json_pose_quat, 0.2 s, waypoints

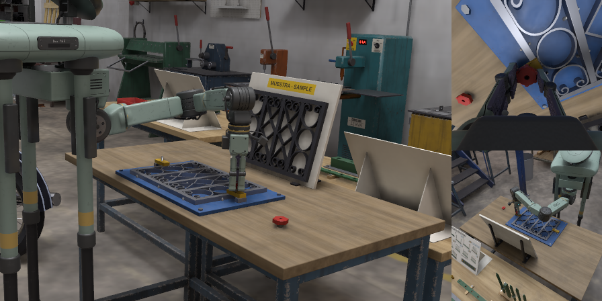R 407 -448 906, 0 0 -100, 75 66 0, 37. Base. Camera -886 -1420 1359, 77 60 -22, 62 -78 4
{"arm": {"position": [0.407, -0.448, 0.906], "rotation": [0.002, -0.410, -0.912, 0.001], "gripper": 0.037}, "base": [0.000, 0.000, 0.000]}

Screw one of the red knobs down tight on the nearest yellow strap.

{"arm": {"position": [0.408, -0.449, 0.906], "rotation": [0.002, -0.615, -0.789, 0.001], "gripper": 0.028}}
